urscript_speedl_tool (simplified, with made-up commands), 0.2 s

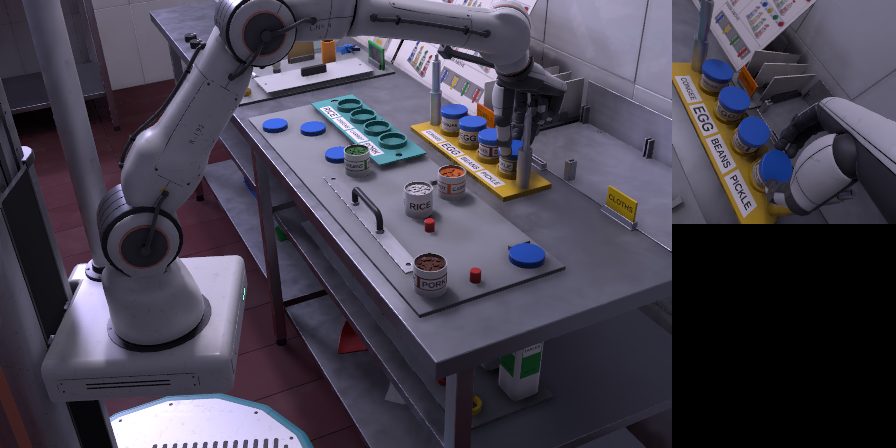R 311 642 1306, 0 100 0, 59 0 81, 47, tips 23 33 176, 33 102 178, 9 101 177, -14 60 81, -31 59 74. Camera 722, -3 53 85, 100 5 0

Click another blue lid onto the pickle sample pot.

speedl(in_tool([0.000, -0.002, 0.041, 0.00, 0.00, 0.00]), a=5)
rq_move(195)
set_thumb([-0.004, -0.005, 0.003])
set_index([0.000, 0.000, 0.000])
set_middle([0.000, 0.000, 0.000])
set_ring([0.000, 0.000, 0.000])
set_little([0.000, 0.000, 0.000])
